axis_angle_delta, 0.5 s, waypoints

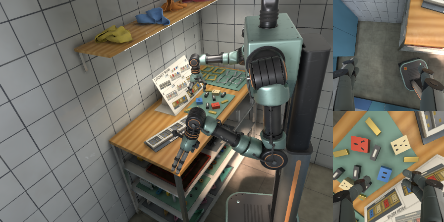R 419 -483 122, 0 0 -100, 87 50 0, 71, tips 0 -49 146, 12 39 147, -12 39 147. L 385 248 217, 29 0 -96, -35 -93 -11, 126, tips 0 75 145, 12 -74 147, -12 -74 147. Base. Camera 176 999 1011, 26 -79 -56, -97 -21 -15

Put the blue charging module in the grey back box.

right position: 0.0 -2.9 -5.8; rotation: -0.01 -0.02 -1.00 21.7; gripper: 3.7; thumb: 0.0 2.7 -0.3; index: 0.0 -1.9 -0.3; middle: 0.0 -1.9 -0.3
left position: 0.0 0.0 0.0
base: 0.0 -0.1 0.0
